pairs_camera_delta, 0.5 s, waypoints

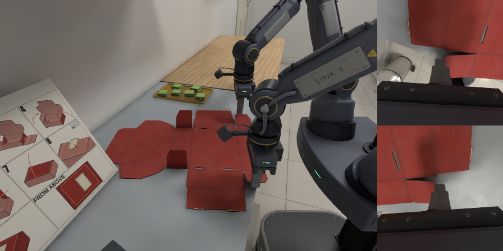R 194 -56 904, 3 84 54, 8 -54 84, 0. L 166 139 589, 2 86 51, 8 -51 86, 0. Base. Camera 468, -2 -85 -53

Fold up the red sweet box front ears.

R: position x=+1 y=+9 z=+16 rotation rx=-1.0 ry=-0.2 rz=+0.0 | L: position x=-1 y=+18 z=+2 rotation rx=+1.0 ry=+0.0 rz=+0.0 | base forward=+0 left=+0 turn_left=+0.0
